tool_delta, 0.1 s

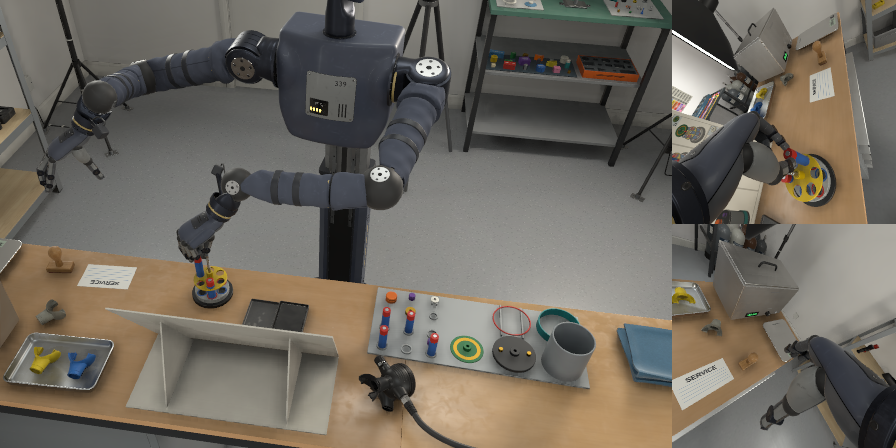R -598 878 1133, 0 100 0, -91 0 -42, 96, tips 15 -12 123, 21 106 124, 4 106 125, -13 107 122, -28 104 102. L -296 989 1000, -3 100 0, 91 3 41, 5, tips 16 -33 124, 16 -60 125, 7 -45 62, -10 -43 56, -22 -42 51. Base. Camera 1112, 2 66 75, 100 -3 0

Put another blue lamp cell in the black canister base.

R500500500t500500500 L500500505500500500495t502484494i502515495m500500500r500500500l500500500 B500500500
